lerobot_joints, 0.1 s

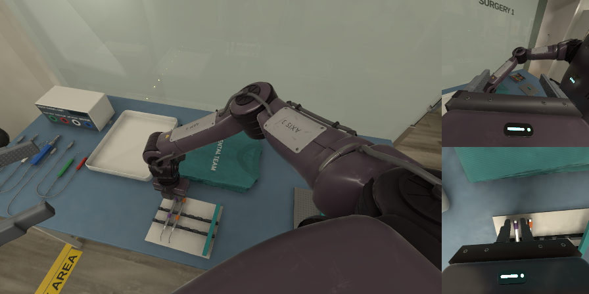R joints 74 14 -116 66 -57 -4 12, 499 -85 872, 0 -1 -100, -73 -68 0, 21. L joints 9 44 17 135 -66 34 -107, 364 90 1369, 8 -99 -7, -99 -9 7, 110. Torso joints 903. Base. Camera 120 -39 1608, 52 -33 -78, -53 -85 0
{"right_j1.pos": 73.9, "right_j2.pos": 13.5, "right_j3.pos": -115.6, "right_j4.pos": 66.2, "right_j5.pos": -57.1, "right_j6.pos": -3.7, "right_j7.pos": 12.3, "right_grip.pos": 19, "left_j1.pos": 8.7, "left_j2.pos": 43.8, "left_j3.pos": 17.2, "left_j4.pos": 135.2, "left_j5.pos": -66.4, "left_j6.pos": 33.8, "left_j7.pos": -107.3, "left_grip.pos": 100, "t1.pos": 903.1, "forward.pos": 0.0, "left.pos": 0.0, "turn_left.pos": 0.0}

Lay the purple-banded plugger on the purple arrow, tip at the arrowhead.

{"right_j1.pos": 73.8, "right_j2.pos": 13.6, "right_j3.pos": -115.6, "right_j4.pos": 66.2, "right_j5.pos": -57.0, "right_j6.pos": -3.7, "right_j7.pos": 12.2, "right_grip.pos": 7, "left_j1.pos": 8.8, "left_j2.pos": 43.8, "left_j3.pos": 17.2, "left_j4.pos": 135.1, "left_j5.pos": -66.4, "left_j6.pos": 33.8, "left_j7.pos": -107.3, "left_grip.pos": 100, "t1.pos": 903.1, "forward.pos": 0.0, "left.pos": 0.0, "turn_left.pos": 0.0}
